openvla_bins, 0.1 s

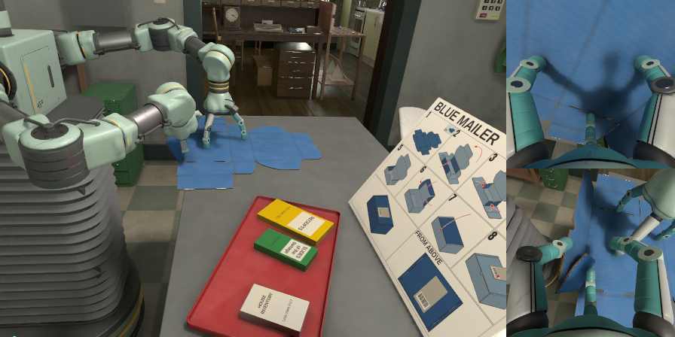R -203 -103 1022, -12 17 98, 95 32 6, 62, tips 0 -39 147, 34 20 146, -34 20 147. L -109 -103 1147, -4 88 47, -43 41 -81, 139, tips 0 76 146, 67 -40 146, -68 -40 146. Base. Camera 1308, 4 -88 -47

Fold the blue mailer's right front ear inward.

134 130 120 125 134 137 113 128 128 128 128 128 128 128 128 128 128 128 128 128 128 128 222 128 128 128 128 128 128 128 128 128 128 128 128
